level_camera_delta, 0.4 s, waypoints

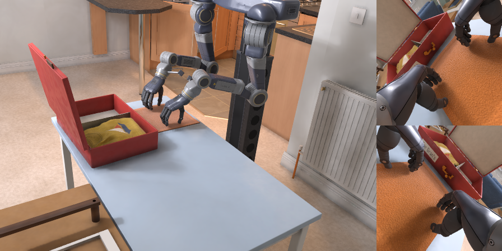R -116 751 1573, 0 100 0, -60 0 -80, 45, tips 15 17 125, 21 77 125, 4 77 125, -13 77 122, -27 79 109. L -22 751 1420, 0 100 0, 98 0 19, 45, tips 15 -17 125, 21 -77 125, 4 -76 126, -13 -77 121, -27 -79 109. Base. Camera 776, 3 48 88, 100 -6 0

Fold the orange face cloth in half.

R500502500500500500499t500500500i500500500m500501499r500500500 L499502500500500500499i500500500m500500500r500499500l500501501 B500501500
